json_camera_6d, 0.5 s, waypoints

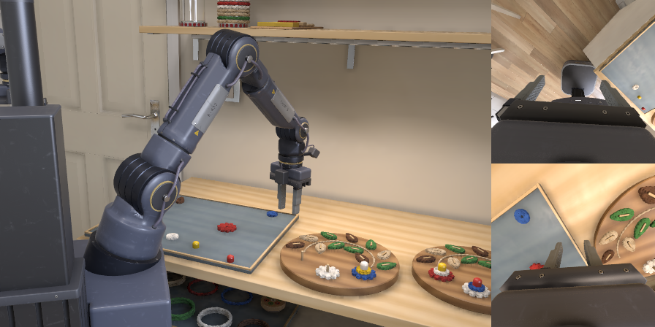R 120 121 1354, -2 96 28, 68 21 -71, 42. L -597 -89 1299, -2 96 28, 97 -5 22, 110. Base. Camera 582, 2 -96 -28
{"right": {"position": [0.120, 0.121, 1.354], "rotation": [0.737, -0.173, 0.653, 0.676, 0.215, -0.705], "gripper": 0.042}, "left": {"position": [-0.597, -0.089, 1.299], "rotation": [-0.226, -0.277, 0.934, 0.974, -0.047, 0.222], "gripper": 0.110}, "base": [0.000, 0.000, 0.000]}

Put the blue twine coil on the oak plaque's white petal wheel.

{"right": {"position": [0.087, 0.101, 1.468], "rotation": [0.555, -0.222, 0.802, 0.832, 0.169, -0.529], "gripper": 0.042}, "left": {"position": [-0.597, -0.089, 1.298], "rotation": [-0.226, -0.277, 0.934, 0.974, -0.046, 0.222], "gripper": 0.110}, "base": [0.000, 0.000, 0.000]}
